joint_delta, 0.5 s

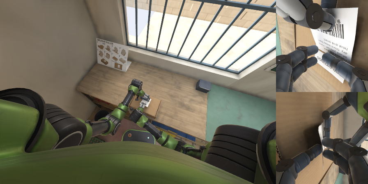R joints -58 -11 106 -19 -90 75, 390 -6 120, 82 -26 -51, 49 -14 86, 0, tips 0 -8 144, 12 8 146, -12 8 146. L joints -21 8 88 4 -96 -85, 455 -34 102, -20 -67 -71, 20 69 -70, 7, tips 0 9 143, 12 -15 147, -12 -15 147. Torso joints 738. Base. Camera 95 9 925, 46 6 -88, 12 -99 0

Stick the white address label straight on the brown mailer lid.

R501501501501499499501t500500499i500501499m500503500 L498500493501505501516t500516505i500500500m500500499 B500500500
